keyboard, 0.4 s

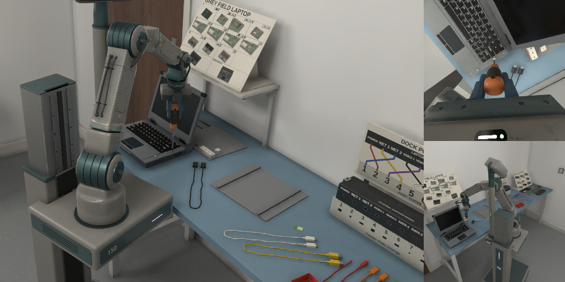R -79 811 1658, -2 100 4, 97 1 23, 31. Base. Camera 1013, 4 48 87, 100 -8 0

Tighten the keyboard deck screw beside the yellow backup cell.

> d1 r9 w1 e1 x10
